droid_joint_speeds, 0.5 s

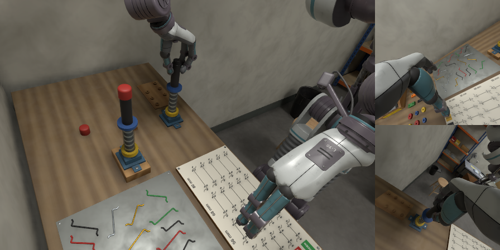R joints -43 125 40 110 125 -93 -143, 487 -360 229, 1 0 -100, -100 -5 0, 20, tips 21 37 153, 34 78 154, 9 77 154. L joints 65 47 -49 132 41 -99 62, 584 144 255, 0 0 -100, -100 0 0, 119, tips 21 13 152, 30 -130 154, 6 -130 154. Torso joints 539. Base. Camera 875 216 644, -46 -56 -69, -83 55 11

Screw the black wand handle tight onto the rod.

[0.21, -0.44, -0.16, 0.01, 0.35, 0.68, 1.37, 0.97, 0.000, 0.006, -0.001, -0.001, -0.006, -0.001, -0.001, -0.006, -0.002, 0.00, 0.00, 0.00, 0.00, 0.00, 0.00, 0.00, 0.00, 0.000, 0.000, 0.000, 0.000, 0.000, 0.000, 0.000, 0.000, 0.000, 0.000, 0.000, 0.000, 0.000]
